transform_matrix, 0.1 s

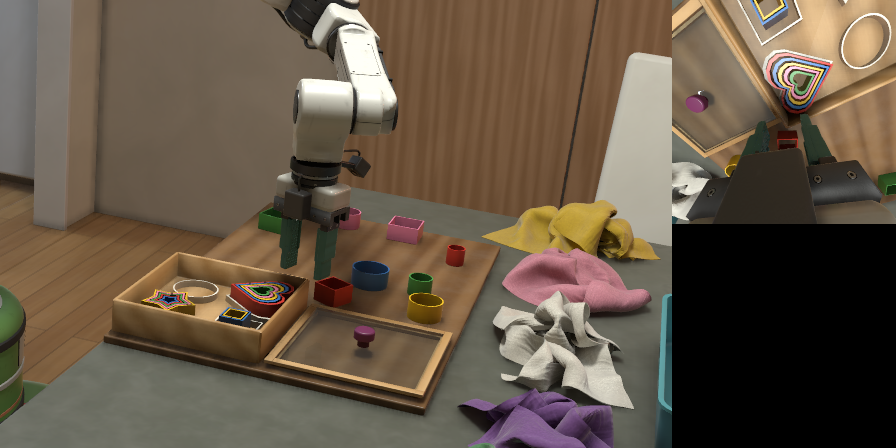R 780 -131 87, 0 0 -100, -99 15 0, 46. Base. Camera 1385 -1466 643, -37 87 -32, 90 42 11
matrix: -0.152 -0.988 0.000 0.780 -0.988 0.152 0.003 -0.131 -0.003 0.000 -1.000 0.087; gripper: 0.046
base: 0.000 0.000 0.000

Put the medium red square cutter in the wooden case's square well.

matrix: -0.263 -0.965 0.000 0.791 -0.965 0.263 0.003 -0.081 -0.003 0.000 -1.000 0.083
base: 0.000 0.000 0.001
